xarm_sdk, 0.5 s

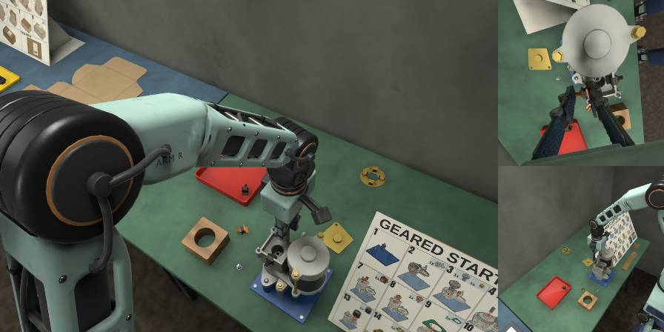R 465 40 1021, 0 2 -100, -100 0 0, 23. Base. Camera 163 -159 1719, 45 42 -79, 58 -81 -10
arm.set_servo_cartesian([464.8, 39.9, 1021.3, 179.9, 1.1, -89.8])
arm.set_gripper_position(144)
base.move(0.0, 0.0, 0.0)

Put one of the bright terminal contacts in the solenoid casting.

arm.set_servo_cartesian([459.6, 39.1, 1017.1, 179.4, 0.7, -89.6])
arm.set_gripper_position(85)
base.move(-0.2, 0.0, 0.0)
